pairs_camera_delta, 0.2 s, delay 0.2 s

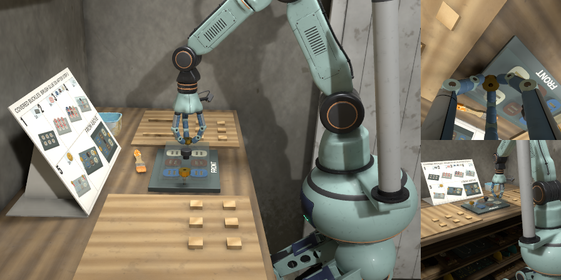R -71 -6 1350, -2 93 36, 21 36 -91, 26, tips 0 -21 147, 18 10 146, -17 11 147. Base. Camera 539, 3 -93 -36

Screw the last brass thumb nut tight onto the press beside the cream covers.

position x=+0 y=+0 z=+0 rotation rx=-1.1 ry=+48.0 rz=+18.6 grip=-15 thumb thumb_x=+0 thumb_y=+13 thumb_z=-5 index index_x=-14 index_y=-6 index_z=-7 middle middle_x=+13 middle_y=-10 middle_z=-7
